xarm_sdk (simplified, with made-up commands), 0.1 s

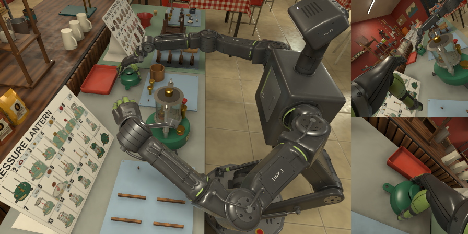R 714 -344 36, 1 0 -100, 100 -1 1, 96, tips 15 -11 123, 21 104 125, 3 103 125, -12 100 122, -28 96 106. L 564 188 244, 13 -35 -93, -36 85 -37, 96, tips 15 24 116, 21 -118 117, 4 -118 118, -12 -119 114, -28 -114 95. Base. Camera 411 702 808, 3 -71 -71, -99 -9 5
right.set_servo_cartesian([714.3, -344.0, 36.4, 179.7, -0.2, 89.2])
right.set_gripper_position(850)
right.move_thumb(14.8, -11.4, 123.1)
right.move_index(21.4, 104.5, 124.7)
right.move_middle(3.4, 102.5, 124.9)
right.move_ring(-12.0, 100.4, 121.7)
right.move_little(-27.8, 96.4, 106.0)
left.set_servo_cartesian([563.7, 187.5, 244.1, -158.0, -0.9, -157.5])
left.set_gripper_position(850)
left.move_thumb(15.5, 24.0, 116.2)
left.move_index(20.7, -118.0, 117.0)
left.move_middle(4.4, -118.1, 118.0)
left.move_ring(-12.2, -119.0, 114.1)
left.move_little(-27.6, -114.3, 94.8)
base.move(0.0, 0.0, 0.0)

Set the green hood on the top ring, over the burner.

right.set_servo_cartesian([713.8, -344.2, 40.0, 179.7, -0.1, 89.2])
right.set_gripper_position(755)
right.move_thumb(14.3, 13.7, 127.2)
right.move_index(20.2, 90.7, 128.2)
right.move_middle(3.8, 91.9, 125.2)
right.move_ring(-11.5, 98.3, 121.9)
left.set_servo_cartesian([563.5, 187.6, 244.1, -158.0, -0.9, -157.5])
left.move_thumb(15.5, 24.2, 116.1)
left.move_index(20.6, -118.0, 116.4)
left.move_middle(4.4, -118.3, 118.0)
left.move_ring(-12.2, -119.2, 114.1)
left.move_little(-27.9, -115.7, 93.5)
base.move(0.1, 0.0, 0.0)
